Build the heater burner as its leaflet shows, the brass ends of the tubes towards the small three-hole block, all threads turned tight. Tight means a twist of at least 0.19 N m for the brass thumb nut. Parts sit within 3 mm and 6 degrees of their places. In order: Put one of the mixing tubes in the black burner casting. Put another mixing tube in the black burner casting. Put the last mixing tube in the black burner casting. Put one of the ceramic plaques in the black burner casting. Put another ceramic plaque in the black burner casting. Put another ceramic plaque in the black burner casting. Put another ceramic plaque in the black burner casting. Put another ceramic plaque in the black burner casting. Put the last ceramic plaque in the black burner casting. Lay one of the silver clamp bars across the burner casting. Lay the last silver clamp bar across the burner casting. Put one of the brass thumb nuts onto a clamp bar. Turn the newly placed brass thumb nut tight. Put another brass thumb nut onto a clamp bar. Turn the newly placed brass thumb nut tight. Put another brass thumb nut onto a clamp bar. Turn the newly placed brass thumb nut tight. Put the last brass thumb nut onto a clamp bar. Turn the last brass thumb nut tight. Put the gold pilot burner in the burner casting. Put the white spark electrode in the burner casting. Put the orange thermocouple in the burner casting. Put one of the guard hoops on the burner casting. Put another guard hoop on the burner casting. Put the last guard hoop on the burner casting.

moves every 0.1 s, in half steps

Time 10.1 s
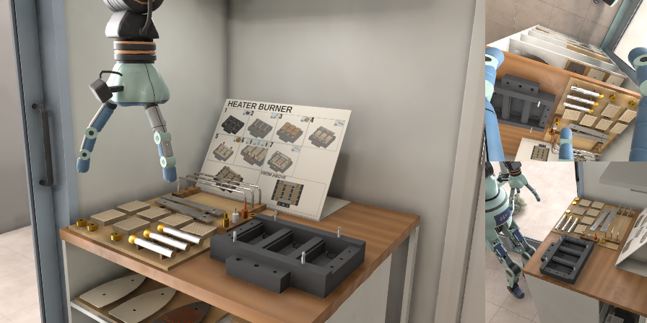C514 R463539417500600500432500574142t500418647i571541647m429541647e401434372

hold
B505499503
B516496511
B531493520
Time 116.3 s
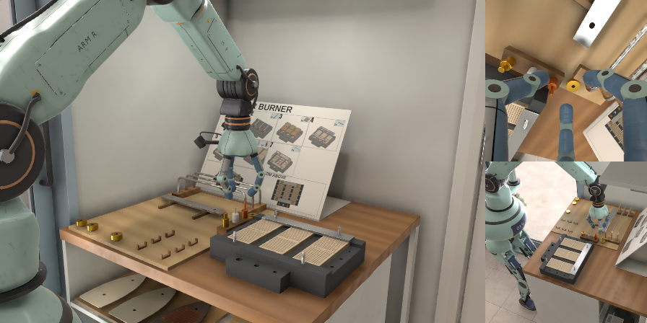C514 R498577508502600502561497579046t500469647i527515646m473516646e459466444

R412506563515500491500
R412508563513500493500
R417510559512500492500
R424516554512500492500
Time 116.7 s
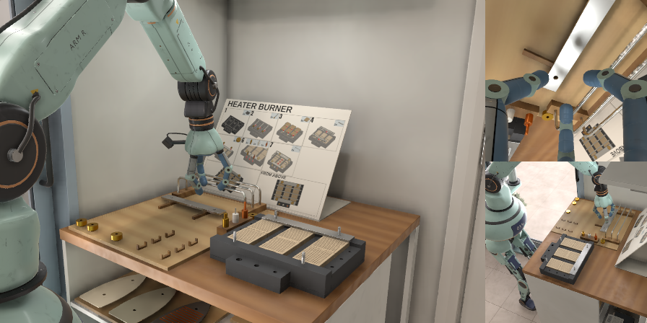C514 R479579522510599512560485579046t500469647i527515646m473516646e448465449

R443524539509500495500
R465530525505500497500
R483520512
hold
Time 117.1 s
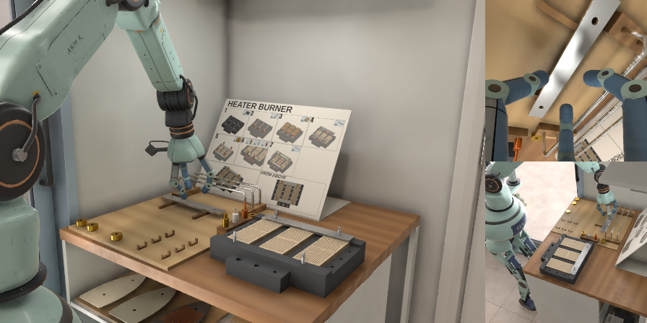C514 R470584528513598516560480578046t500469647i527515646m473516646e444468453

hold
hold
R502514501504500498500
R503528502508500496500
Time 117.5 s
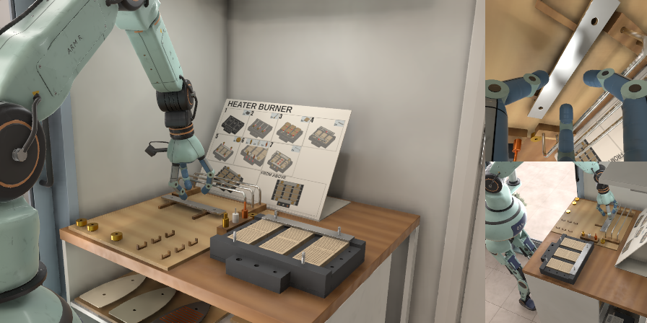C514 R470585528514598517559478578046t500469647i527515646m473516646e444468453

R503534505
R505532507
R503522502495500503500
R500510497489500507500
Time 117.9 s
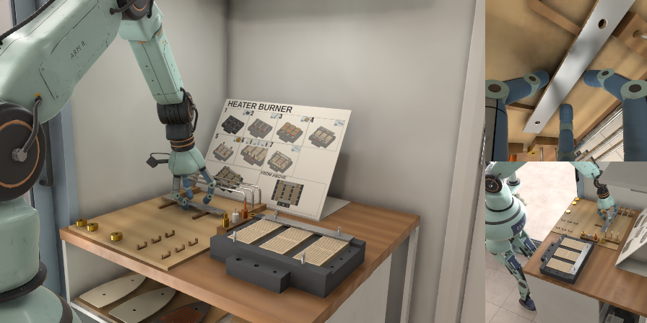C514 R471591529514597518559478577046t500469647i527515646m473516646e445472456

R497504495487500510500
R497504495487500510500
R497504495486500512500
R494506495486500512500m500499500
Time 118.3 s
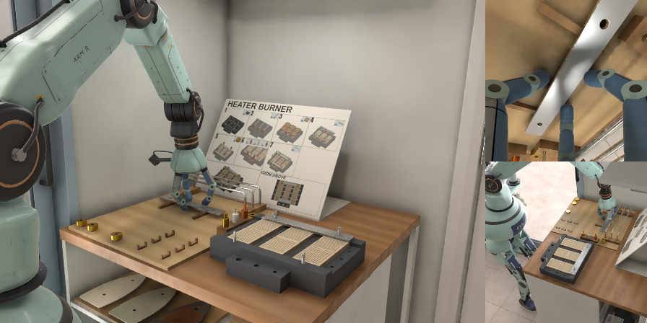C514 R470592528506600508561490579047t500469647i527516646m473517646e447476458

R495504496487498510500
R495502496488498508500
hold
hold
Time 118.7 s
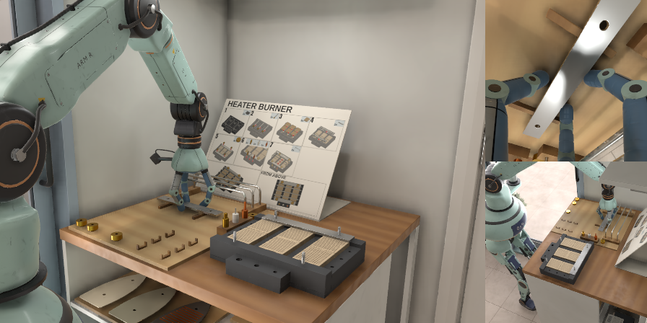C514 R469593527500600500560500580047t500469647i527516646m473516646e448479459

hold
Rt500512500i490494500m510494500
hold
Rt500511500i501501500m510494500
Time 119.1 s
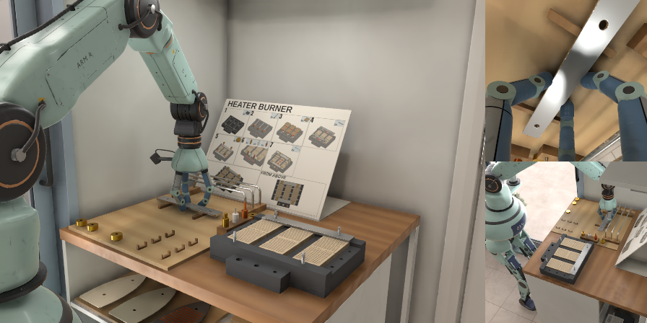C514 R469593527500600500560500580036t500474648i522514647m479514647e448479459

Rt500503497i499498498m501497498
Rt500508495i493493495m506493495
Rt500513493i485488492m511489492
hold
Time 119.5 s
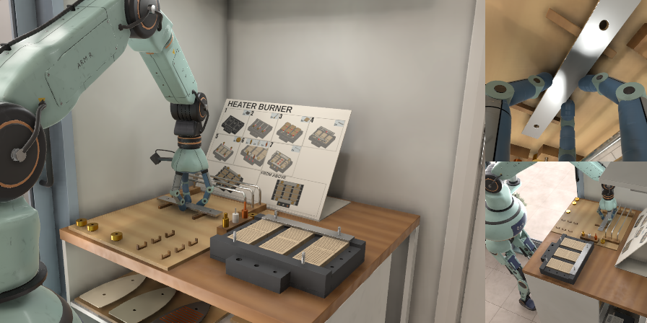C514 R469593527500600500560500580030t500474647i517513644m482513645e448479459

Rt500515494i490490495m510490495
Ri495490497m506490496
Ri497490498m505490497
Ri497489498m504489497
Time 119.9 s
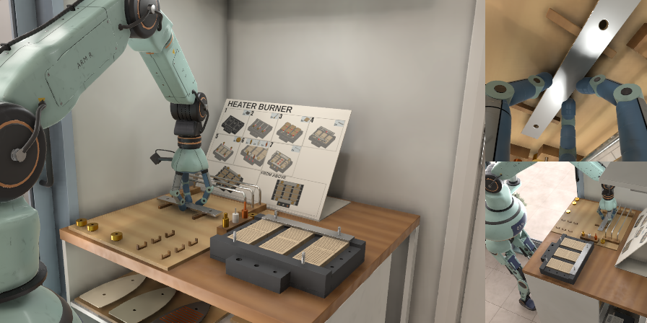C514 R469593527500600500560500580028t500474647i516513644m484513644e448479459

R502484497
R503458492
R512438479i497488497m503488497
R524434457
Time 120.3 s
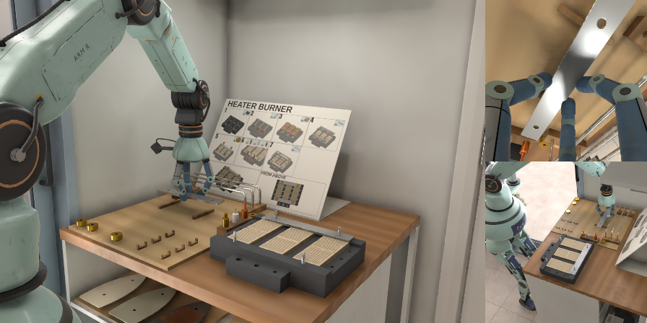C514 R471584524500600500560499580028t500473647i516512645m484512645e448474456

R538444436m502488497
R546464419
R551482410i498488496m501488497
R552490406
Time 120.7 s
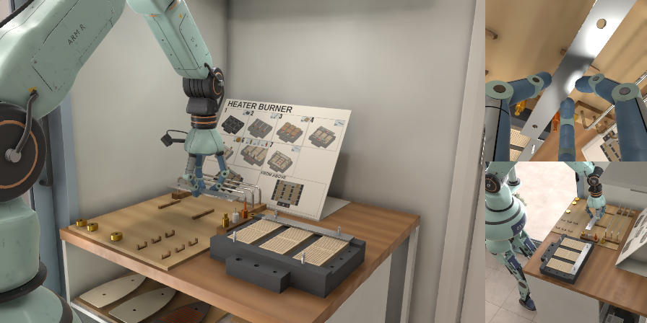C514 R481577506500600501560499580028t500473647i516511645m484511645e451462444

R553492407t500517493i499488497m500489497
R555494405
R553494407
R552494406
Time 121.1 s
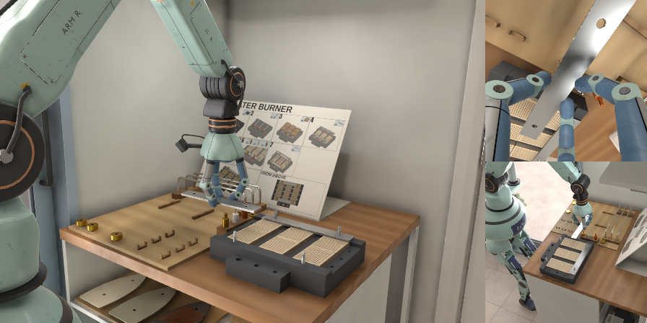C514 R493576485500600501560499580029t500472647i516510645m483511645e455455433

R550494407
R555494405
R555494405498498499500
R553494407
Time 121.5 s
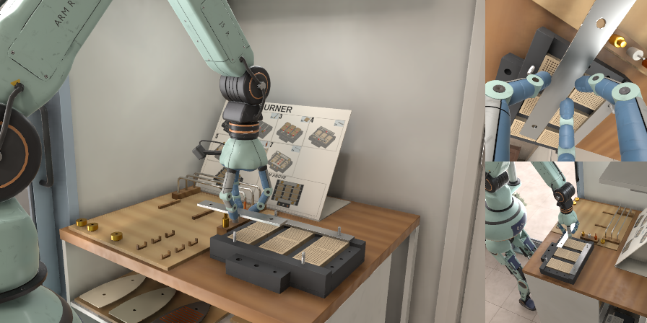C514 R504575464500600501560499580029t500472647i516510645m483511645e458451423

R552496411
R550502412
R540510427
R529522447
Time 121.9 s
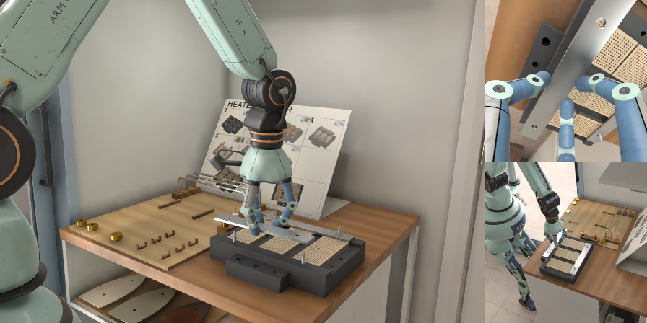C514 R514576447500600501560499580029t500472647i516510645m483511645e462449416

R518522471
hold
hold
hold
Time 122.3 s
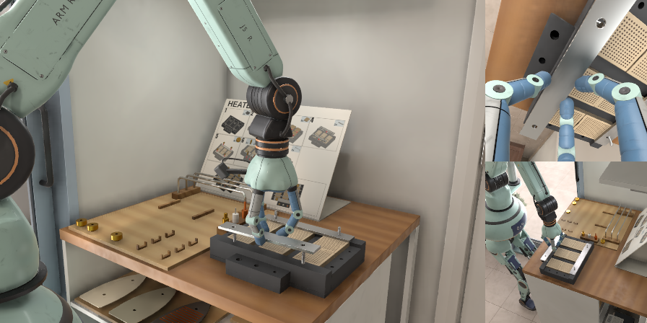C514 R515578445500600500560500580029t500472647i516510645m483511644e465450416

R500500500t500519492i500489497
R502500501497500500500
R505502504489500514500
R507506508481500524500
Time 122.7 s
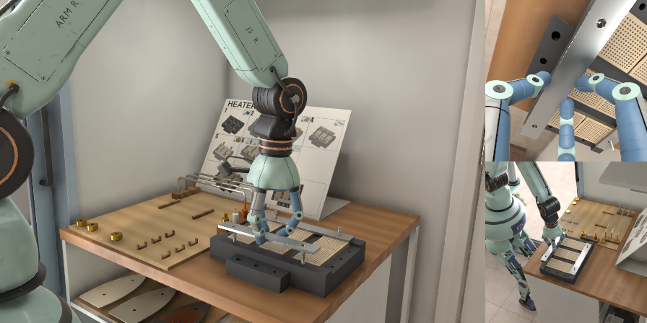C514 R515579445493600495559508580029t500472647i517511645m483511644e467452417

R506510505486500517500
R502508501495500506500
R498508499
R498510499
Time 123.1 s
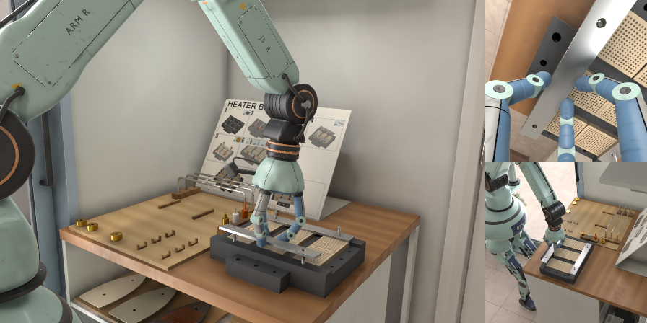C514 R516581445488599491559514580029t500472647i517511645m483511644e471456420

hold
hold
hold
hold
R500504500504500498500
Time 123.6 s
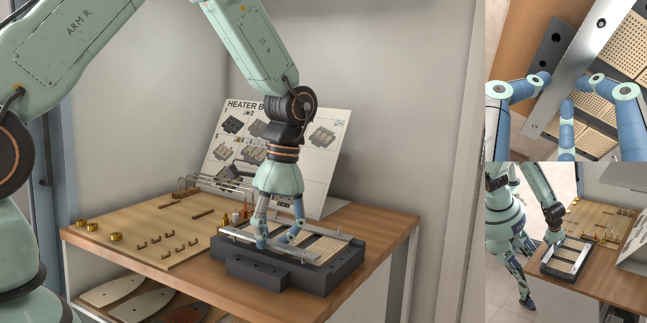C514 R516582445488599491559514580029t500472647i517511645m483511644e471457420

R500510500508500493500
R498512499510500490500
R498510499509500492500t500514494i499492498m500492498
R501504498507500495500t500505499i500497500m500497500
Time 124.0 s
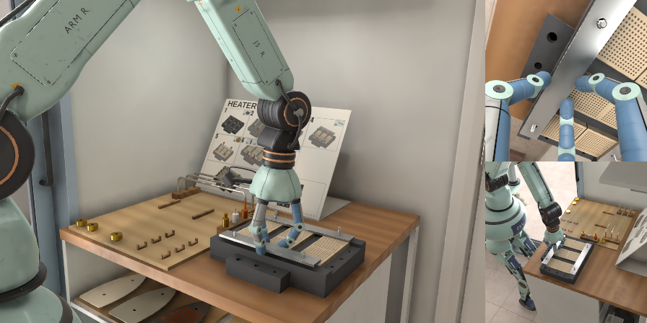C514 R516584445494600497559506580029t500472647i517511645m483511644e470456419

Rt500499500i501501500m499501500
Rt500497500i503502500m497502500
Rt500497499i504502500m496502500
Ri505502500m496502500
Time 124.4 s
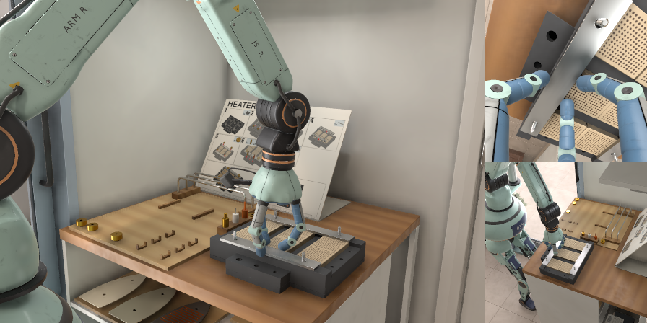C514 R516584445495600498559505581034t500469647i519512645m481512644e470455419

Rt500500499i505502501m495502501
Rt500501500i505502502m495502502
hold
Rt500501500m496501502
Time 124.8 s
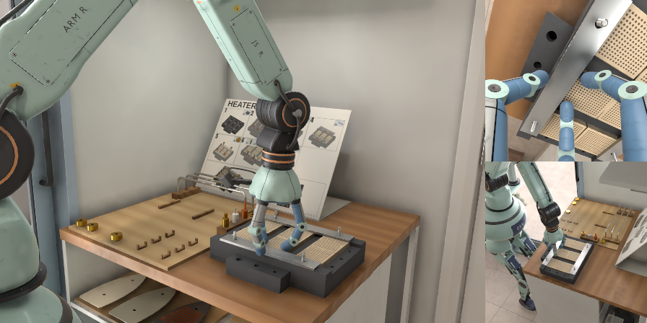C514 R516584445495600498559505581041t500469647i524515646m477514645e470455419

Rm496501501
Ri501500500m496501501
Rm495502501
R497498500m495502502
R492476504500494500500
R480452509500486500500t500505500i496498500m502499501
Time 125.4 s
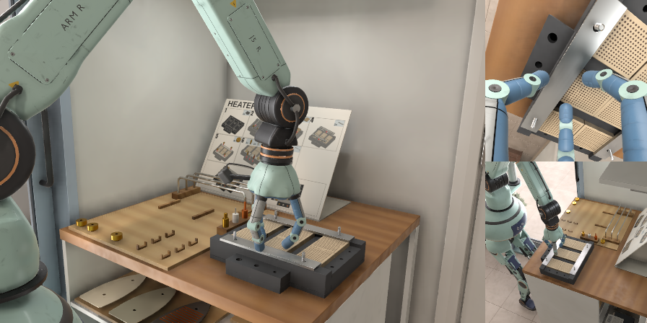C514 R515581446495600498557504582045t500470647i525515647m472516647e469454418

R451452517503468500500m505497500
R422466528503450500500t500505500m506497499
R407486534503440500500t500503499i495497498m506497498
R401500534506436499500t500501500i499499500m502499499
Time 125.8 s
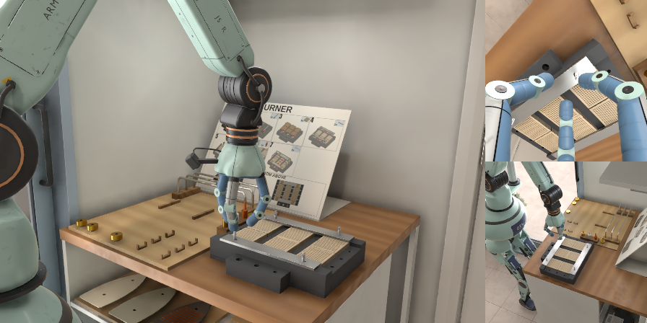C514 R498575452497600499522502598032t500476646i520512646m479512646e457447417

R397506536506434499500
R397506536504434498500
R397508536503434500500
R397508536503434500500
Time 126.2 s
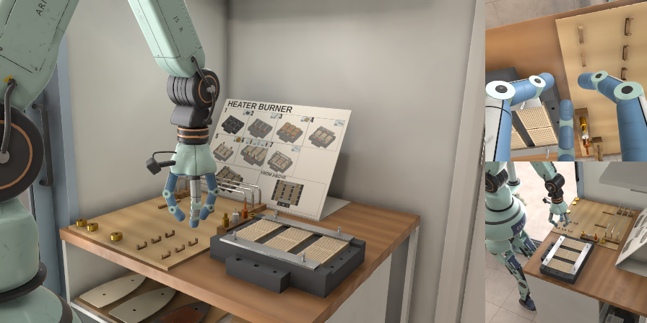C514 R475576460499600500472500596033t500475646i521512647m479512646e447444418

R399508537504436498500
R397508536504434498500
R399508535503434500500
R399510537501434498500
